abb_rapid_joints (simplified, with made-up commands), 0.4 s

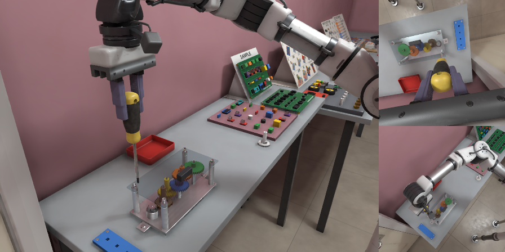R joints -20 115 -86 81 -65 98 83, 482 494 1063, -1 -1 -100, -35 94 -1, 31. Torso joints 590. Base. Camera 12 692 1275, 73 -52 -44, -58 -82 1
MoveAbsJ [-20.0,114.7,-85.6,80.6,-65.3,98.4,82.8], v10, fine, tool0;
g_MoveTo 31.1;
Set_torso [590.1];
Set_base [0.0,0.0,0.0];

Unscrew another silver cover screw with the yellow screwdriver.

MoveAbsJ [-19.8,115.3,-87.2,79.5,-64.6,97.1,134.7], v30, fine, tool0;
g_MoveTo 21.6;
Set_torso [591.0];
